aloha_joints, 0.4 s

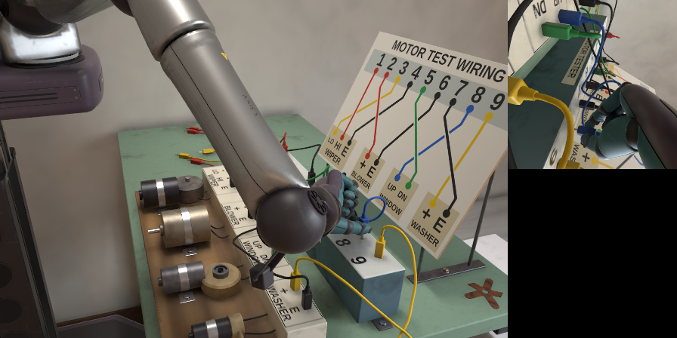R joints 63 82 -2 50 -114 -87 -21, 498 -425 116, 85 3 -53, 2 100 9, 1, tips 14 35 125, 16 56 127, 6 44 72, -10 41 64, -21 39 58. Torso joints 800. Base. Camera 148 -930 489, 30 85 -43, 94 -33 0
[1.097, 1.431, -0.040, 0.880, -1.992, -1.524, -0.360, 0.01, 0.014, 0.035, 0.125, 0.016, 0.056, 0.127, 0.006, 0.044, 0.072, -0.010, 0.041, 0.064, -0.021, 0.039, 0.058, 0.800, 0.000, 0.000, 0.000]

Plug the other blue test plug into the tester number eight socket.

[1.097, 1.444, -0.041, 0.864, -1.991, -1.526, -0.358, 0.00, 0.019, 0.063, 0.113, 0.022, 0.028, 0.113, 0.006, 0.044, 0.067, -0.010, 0.041, 0.060, -0.020, 0.041, 0.055, 0.800, 0.000, 0.000, 0.000]
